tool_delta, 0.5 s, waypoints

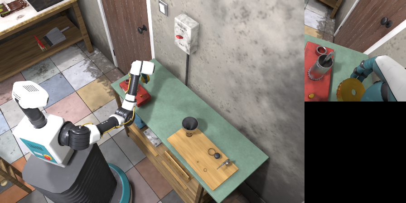R -136 1265 1116, 0 100 0, -22 0 98, 51, tips 15 12 125, 24 78 125, 7 78 125, -10 43 56, -22 42 51. Base. Camera 1496, -6 81 59, 100 7 0

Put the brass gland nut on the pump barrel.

R573565499500500481485t501515499i499492499m500492498r500500500l501500500 B500500500
